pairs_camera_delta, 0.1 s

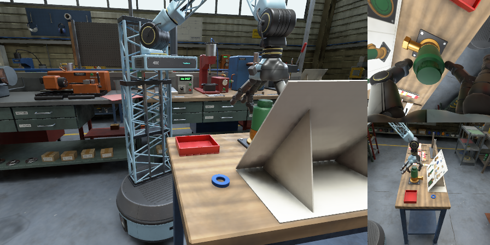R 287 -44 643, 0 95 30, -51 -26 82, 79, tips 0 -52 176, 30 125 157, 0 50 178, -30 125 157. Camera 287, 0 -96 -29

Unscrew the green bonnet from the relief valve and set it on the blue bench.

position x=+1 y=+3 z=+1 rotation rx=+0.0 ry=+0.0 rz=-0.1 grip=+1 thumb thumb_x=+0 thumb_y=+0 thumb_z=+0 index index_x=+0 index_y=+0 index_z=+1 middle middle_x=+0 middle_y=+0 middle_z=+0 ring ring_x=+0 ring_y=-1 ring_z=+0
